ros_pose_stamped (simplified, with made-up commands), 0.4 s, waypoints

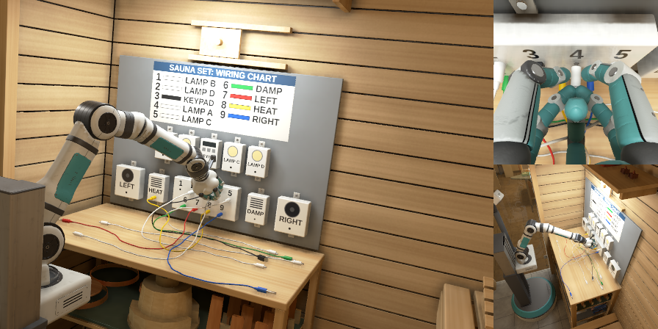R 772 -164 153, 75 1 -66, -53 -59 -61, 19, tips 0 -24 147, 24 -8 147, 3 6 145, 13 -17 93, -7 -1 145. Base. Camera -892 -927 609, 92 35 -17, 37 -92 11
pose: {position: {x: 0.7720, y: -0.1645, z: 0.1533}, orientation: {x: -0.814, y: 0.410, z: -0.366, w: 0.190}}
gripper: {position: 0.0186}
thumb: {thumb_x: 0.0000, thumb_y: -0.0240, thumb_z: 0.1466}
index: {index_x: 0.0239, index_y: -0.0081, index_z: 0.1470}
middle: {middle_x: 0.0027, middle_y: 0.0064, middle_z: 0.1449}
ring: {ring_x: 0.0126, ring_y: -0.0167, ring_z: 0.0935}
little: {little_x: -0.0073, little_y: -0.0012, little_z: 0.1452}
base: {forward: 0.0000, left: 0.0000, turn_left: 0.000}

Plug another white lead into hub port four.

pose: {position: {x: 0.7766, y: -0.1655, z: 0.1540}, orientation: {x: -0.789, y: 0.400, z: -0.416, w: 0.211}}
gripper: {position: 0.0173}
thumb: {thumb_x: 0.0000, thumb_y: -0.0250, thumb_z: 0.1475}
index: {index_x: 0.0241, index_y: -0.0078, index_z: 0.1473}
middle: {middle_x: -0.0030, middle_y: -0.0036, middle_z: 0.1373}
ring: {ring_x: 0.0126, ring_y: -0.0166, ring_z: 0.0938}
little: {little_x: 0.0044, little_y: 0.0015, little_z: 0.1375}
base: {forward: 0.0001, left: 0.0000, turn_left: 0.000}
